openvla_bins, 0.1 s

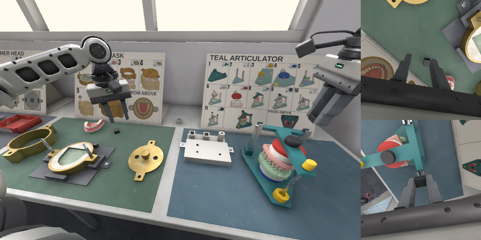R 316 -9 283, 0 82 57, 29 -55 79, 22. L -216 -9 437, 0 82 57, -89 26 -38, 37. Base. Camera 326, 0 -82 -57

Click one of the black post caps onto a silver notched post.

128 128 128 128 128 128 0 120 130 135 128 127 126 94 128 128 128
